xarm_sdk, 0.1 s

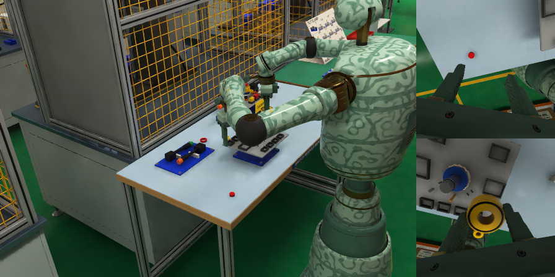R 416 15 198, 0 -1 -100, 49 -87 1, 52. L 369 331 211, 1 1 -100, -48 -88 -1, 62. Base. Camera -429 1456 990, 55 -68 -49, -80 -60 -7
right.set_servo_cartesian([415.9, 15.0, 197.7, 179.3, 0.5, 29.1])
right.set_gripper_position(403)
left.set_servo_cartesian([369.3, 330.7, 211.0, -179.4, 0.0, -28.8])
left.set_gripper_position(478)
base.move(0.0, 0.0, 0.0)

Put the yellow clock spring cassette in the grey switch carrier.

right.set_servo_cartesian([428.0, 65.7, 210.2, 179.6, -0.2, 29.3])
right.set_gripper_position(326)
left.set_servo_cartesian([369.2, 330.8, 210.8, -179.5, -0.1, -28.8])
left.set_gripper_position(473)
